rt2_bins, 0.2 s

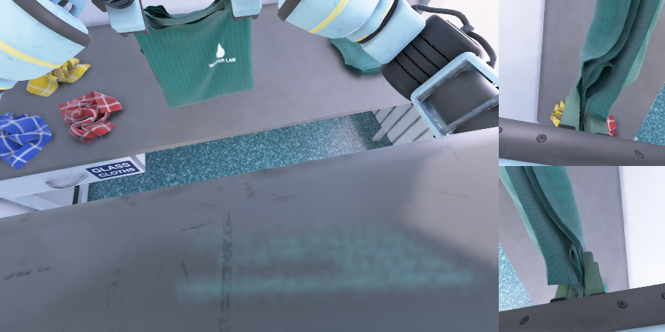R 635 -91 1120, 65 1 -76, 76 1 65, 9. L 635 110 1117, 66 0 -75, -75 0 -66, 7. Base. Head -12 63. Camera 117 -13 1387, 44 -9 -89, -20 -98 0

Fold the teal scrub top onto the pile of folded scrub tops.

0 128 128 124 128 131 128 241 129 128 125 128 131 128 242 128 128 128 128 128
